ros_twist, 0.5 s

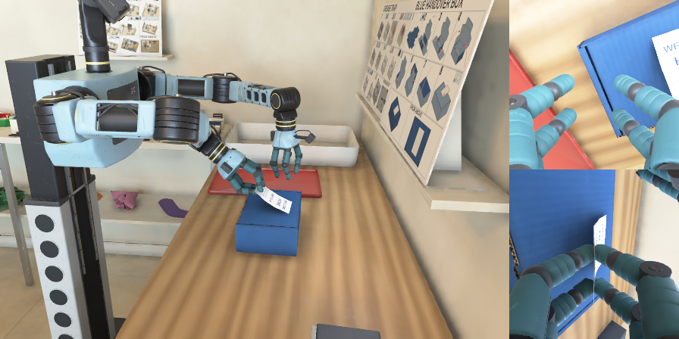R 485 3 136, 77 -3 -64, 64 -2 77, 0, tips 18 -5 131, 19 6 131, -19 5 130, -19 -6 130. L 559 116 146, 5 0 -100, -41 -91 -2, 34, tips 19 25 131, 19 -25 131, -19 -25 131, -19 25 131. Base. Camera 598 -1072 592, -11 93 -35, 99 12 1

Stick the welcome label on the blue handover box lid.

right_twist: {linear: {x: -0.013, y: -0.001, z: -0.023}, angular: {x: 0.00, y: -0.05, z: 0.00}}
right_gripper: {position: 0.000}
right_thumb: {thumb_x: 0.000, thumb_y: 0.000, thumb_z: 0.000}
right_index: {index_x: 0.000, index_y: -0.002, index_z: -0.002}
right_middle: {middle_x: 0.000, middle_y: 0.002, middle_z: 0.000}
right_ring: {ring_x: 0.000, ring_y: 0.000, ring_z: 0.000}
left_twist: {linear: {x: 0.009, y: -0.099, z: -0.019}, angular: {x: 0.00, y: 0.10, z: 0.00}}
left_gripper: {position: 0.034}
left_thumb: {thumb_x: 0.000, thumb_y: 0.000, thumb_z: 0.000}
left_index: {index_x: 0.000, index_y: 0.000, index_z: 0.000}
left_middle: {middle_x: 0.000, middle_y: 0.000, middle_z: 0.000}
left_ring: {ring_x: 0.000, ring_y: 0.000, ring_z: 0.000}
cmd_vel: {linear: {x: 0.000, y: 0.000}, angular: {z: 0.000}}
